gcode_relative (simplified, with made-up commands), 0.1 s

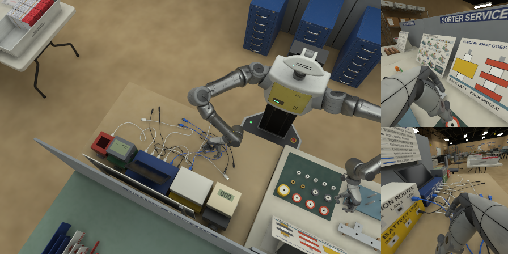R 567 -289 97, 64 2 -76, 2 -100 -1, 30, tips 14 18 123, 17 80 124, 7 47 80, -11 43 71. L 559 459 223, 46 -26 -85, -50 -87 0, 12, tips 16 -31 122, 18 -71 123, 7 -47 80, -11 -43 71. Base. Camera 1136 -30 1838, -36 -24 -90, -46 89 -5

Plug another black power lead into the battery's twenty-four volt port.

T1 G91 G1 X-1.6 Y22.6 Z-9.6 A-0.3 B0.0 C0.1 S17.9
T1 M100 (thumb) 0.2 1.9 -0.4
T1 M100 (index) 0.1 -1.9 -0.1
T2 G91 G1 X0.0 Y0.5 Z-0.2 A0.0 B0.0 C0.0 S11.6
